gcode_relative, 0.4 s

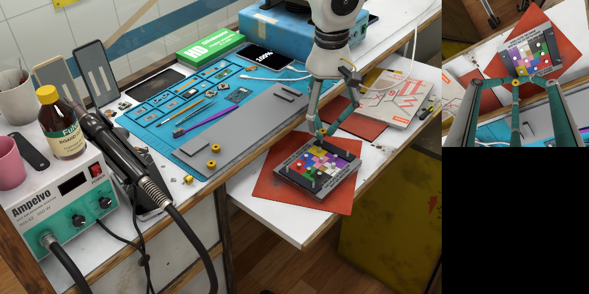R 610 -108 769, -1 0 -100, 82 57 0, 12, tips 0 -12 200, 11 6 199, -11 7 199. Base. Camera 235 498 1339, 57 -49 -65, -70 -71 -8

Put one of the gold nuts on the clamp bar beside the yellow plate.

G91 G1 X-0.4 Y0.0 Z-5.2 A0.0 B0.1 C7.0 S0.0
